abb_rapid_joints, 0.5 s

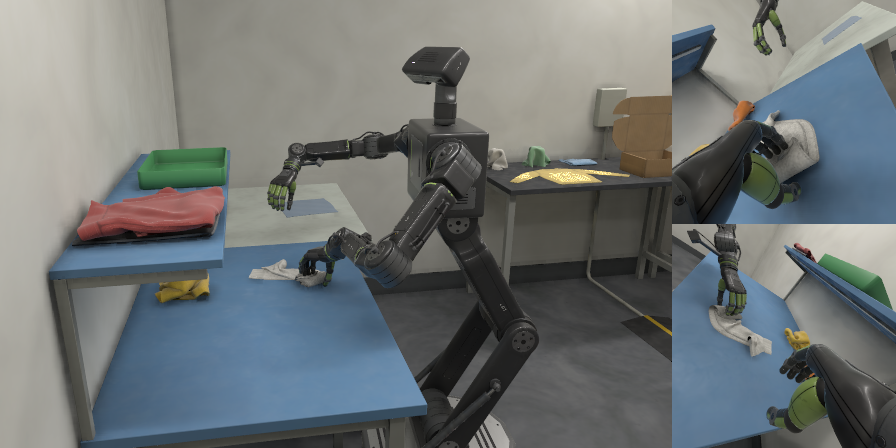R joints 49 68 -50 75 125 -67 -75, 495 -375 972, 11 22 -97, 40 88 25, 51, tips 15 14 124, 21 80 125, 4 80 125, -13 81 121, -28 82 110. L joints 46 35 -86 112 17 -40 41, 392 -30 844, 15 -21 -97, -58 77 -26, 51, tips 15 -14 124, 21 -80 125, 4 -81 125, -12 -81 122, -28 -83 109. Torso joints 477. Base. Camera 446 1651 1574, -6 -95 -31, -100 7 -1
T_ROB_R: MoveAbsJ [48.7,67.7,-49.9,74.7,124.7,-67.1,-75.5], vmax, fine, tool0;
T_ROB_R: g_MoveTo 51.1;
T_ROB_R: Set_thumb [15.2,13.7,124.2];
T_ROB_R: Set_index [21.2,79.7,125.3];
T_ROB_R: Set_middle [3.6,79.9,125.4];
T_ROB_R: Set_ring [-12.7,80.8,121.5];
T_ROB_R: Set_little [-27.6,82.3,109.6];
T_ROB_L: MoveAbsJ [46.4,34.6,-85.8,112.2,17.4,-39.6,41.4], vmax, fine, tool0;
T_ROB_L: g_MoveTo 51.2;
T_ROB_L: Set_thumb [15.1,-14.0,124.4];
T_ROB_L: Set_index [21.0,-79.8,125.2];
T_ROB_L: Set_middle [4.0,-80.6,125.1];
T_ROB_L: Set_ring [-12.5,-80.7,121.7];
T_ROB_L: Set_little [-27.5,-82.6,109.4];
Set_torso [477.5];
Set_base [0.0,0.0,0.0];

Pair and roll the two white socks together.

T_ROB_R: g_MoveTo 51.0;
T_ROB_R: Set_thumb [15.5,14.1,124.2];
T_ROB_R: Set_index [21.2,79.9,125.3];
T_ROB_R: Set_middle [3.7,80.1,125.4];
T_ROB_R: Set_ring [-12.7,80.7,121.5];
T_ROB_R: Set_little [-27.6,82.5,109.6];
T_ROB_L: MoveAbsJ [44.8,34.6,-84.8,111.7,15.0,-37.6,41.8], vmax, fine, tool0;
T_ROB_L: g_MoveTo 39.7;
T_ROB_L: Set_thumb [15.3,-21.6,123.8];
T_ROB_L: Set_index [21.0,-73.3,124.6];
T_ROB_L: Set_middle [4.0,-76.0,124.6];
T_ROB_L: Set_ring [-12.5,-74.7,121.7];
T_ROB_L: Set_little [-27.6,-76.9,109.3];
